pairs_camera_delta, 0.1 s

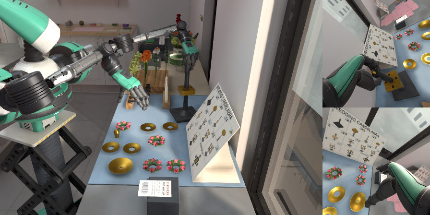R -113 -19 1005, -1 89 46, 94 16 -29, 96, tips 15 -12 123, 21 106 124, 4 106 125, -13 107 122, -28 104 102. L 142 -216 1379, 1 90 43, -38 -39 84, 19, tips 14 -30 124, 25 -65 126, 6 -64 125, -10 -43 56, -22 -42 51. Base. Camera 743, 1 -89 -46

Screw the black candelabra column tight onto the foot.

R: position x=-1 y=+0 z=+0 | L: position x=-1 y=-2 z=+0 rotation rx=+0.0 ry=-3.3 rz=-1.7 grip=+1 thumb thumb_x=+0 thumb_y=+2 thumb_z=+0 index index_x=+0 index_y=-1 index_z=+0 middle middle_x=+1 middle_y=-1 middle_z=+0 ring ring_x=+0 ring_y=+0 ring_z=+0 little little_x=+0 little_y=+0 little_z=+0 | base forward=+0 left=+0 turn_left=+0.0
